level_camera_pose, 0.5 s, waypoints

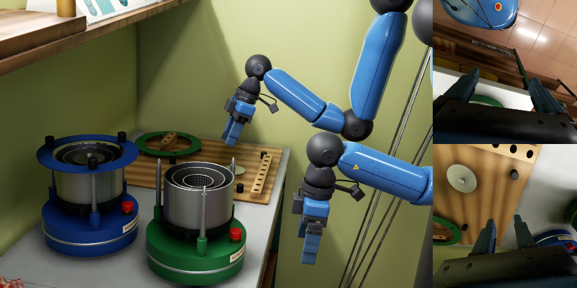R 64 557 1489, -32 95 -7, 20 0 -98, 36. L 226 619 1022, -6 100 0, -8 0 -100, 94. Base. Camera 719, 2 36 93, 100 -5 0
R516639622468595493520500402036 L556655505494600500492500400094 B500500500

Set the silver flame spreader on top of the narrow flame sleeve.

R522662649473596497509500400036
